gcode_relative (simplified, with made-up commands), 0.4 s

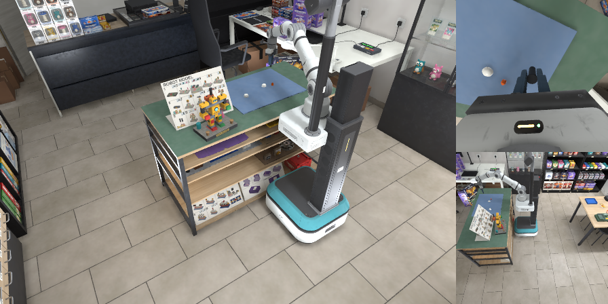R 739 -177 124, 1 0 -100, 43 -90 0, 19. Base. Camera -994 1189 1120, 66 -36 -65, -51 -86 -4

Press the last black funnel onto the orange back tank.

G91 G1 X-37.3 Y82.3 Z62.7 A0.0 B0.0 C4.5 S0.2
